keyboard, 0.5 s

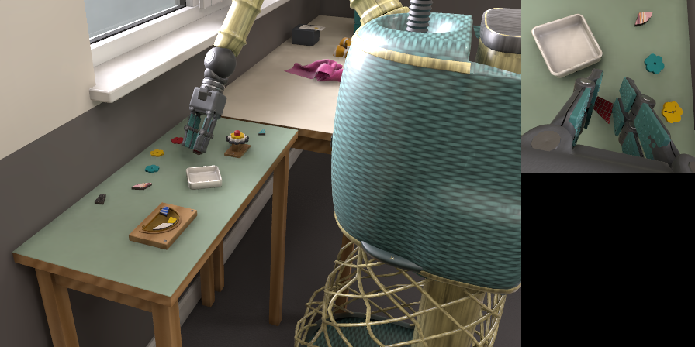R -168 619 1297, -28 83 -49, -87 0 49, 26. Camera 680, 1 48 88, 100 -2 0

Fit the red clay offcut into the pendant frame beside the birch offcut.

> a19 r21 s93 k5 e20 j5 x4
